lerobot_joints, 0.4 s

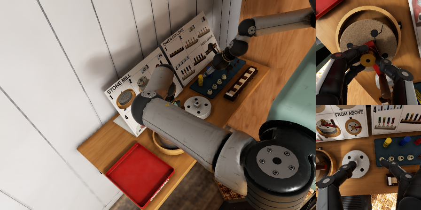R joints 48 67 -60 122 -61 -43 -144, 548 -308 239, 58 -1 -82, -2 -100 0, 49, tips 0 -34 145, 23 103 129, 0 32 147, -23 103 129. L joints 83 1 -110 65 -68 2 -58, 561 -7 131, -1 0 -100, 84 -54 -1, 26, tips 0 22 144, 23 -9 147, 0 -22 146, -23 -12 147. Torso joints 904. Base. Camera 72 479 1038, 50 -44 -74, -75 -65 -13
{"right_j1.pos": 48.0, "right_j2.pos": 67.3, "right_j3.pos": -59.6, "right_j4.pos": 122.1, "right_j5.pos": -60.9, "right_j6.pos": -42.7, "right_j7.pos": -143.9, "right_grip.pos": 39, "right_thumb_x.pos": 0.0, "right_thumb_y.pos": -34.3, "right_thumb_z.pos": 144.8, "right_index_x.pos": 23.0, "right_index_y.pos": 102.8, "right_index_z.pos": 128.8, "right_middle_x.pos": 0.0, "right_middle_y.pos": 32.3, "right_middle_z.pos": 146.6, "right_ring_x.pos": -23.0, "right_ring_y.pos": 102.8, "right_ring_z.pos": 128.8, "left_j1.pos": 82.9, "left_j2.pos": 1.4, "left_j3.pos": -110.3, "left_j4.pos": 64.8, "left_j5.pos": -68.5, "left_j6.pos": 2.2, "left_j7.pos": -57.8, "left_grip.pos": 21, "left_thumb_x.pos": 0.0, "left_thumb_y.pos": 21.8, "left_thumb_z.pos": 144.3, "left_index_x.pos": 23.0, "left_index_y.pos": -9.1, "left_index_z.pos": 147.0, "left_middle_x.pos": 0.0, "left_middle_y.pos": -22.2, "left_middle_z.pos": 145.9, "left_ring_x.pos": -23.0, "left_ring_y.pos": -12.2, "left_ring_z.pos": 146.8, "t1.pos": 904.0, "forward.pos": 0.0, "left.pos": 0.0, "turn_left.pos": 0.0}

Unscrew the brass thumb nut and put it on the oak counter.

{"right_j1.pos": 48.0, "right_j2.pos": 67.2, "right_j3.pos": -59.6, "right_j4.pos": 122.0, "right_j5.pos": -60.8, "right_j6.pos": -42.7, "right_j7.pos": -143.9, "right_grip.pos": 39, "right_thumb_x.pos": 0.0, "right_thumb_y.pos": -34.2, "right_thumb_z.pos": 144.9, "right_index_x.pos": 23.0, "right_index_y.pos": 102.5, "right_index_z.pos": 128.6, "right_middle_x.pos": 0.0, "right_middle_y.pos": 32.1, "right_middle_z.pos": 146.2, "right_ring_x.pos": -23.0, "right_ring_y.pos": 102.5, "right_ring_z.pos": 128.6, "left_j1.pos": 77.3, "left_j2.pos": 2.8, "left_j3.pos": -99.4, "left_j4.pos": 62.1, "left_j5.pos": -75.1, "left_j6.pos": -6.3, "left_j7.pos": -12.0, "left_grip.pos": 9, "left_thumb_x.pos": 0.0, "left_thumb_y.pos": 2.4, "left_thumb_z.pos": 136.7, "left_index_x.pos": 23.0, "left_index_y.pos": 3.5, "left_index_z.pos": 141.6, "left_middle_x.pos": 0.0, "left_middle_y.pos": -12.3, "left_middle_z.pos": 142.9, "left_ring_x.pos": -23.0, "left_ring_y.pos": 0.3, "left_ring_z.pos": 141.5, "t1.pos": 904.0, "forward.pos": 0.0, "left.pos": -0.1, "turn_left.pos": 0.0}
